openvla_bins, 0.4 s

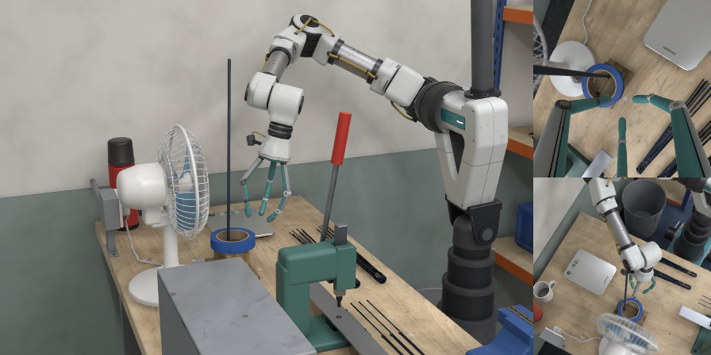R -16 91 1901, -23 95 21, 90 12 42, 46, tips 0 -29 200, 25 15 200, -25 15 199. Base. Camera 816, -1 -95 -31

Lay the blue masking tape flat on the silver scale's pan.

114 154 130 128 128 129 67 128 128 128 128 128 128 128 128 128 128 128 128
